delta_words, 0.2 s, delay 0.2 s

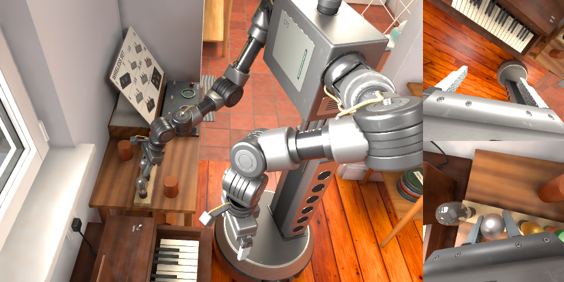R -200 1089 863, -38 91 -16, -40 0 92, 39. L 104 773 423, 0 100 0, -28 0 96, 110. Base. Camera 1941, 5 73 69, 100 -6 0

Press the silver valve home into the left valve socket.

R right 26 up 69 away 38 cw 4 close 10 L right 0 B500500500
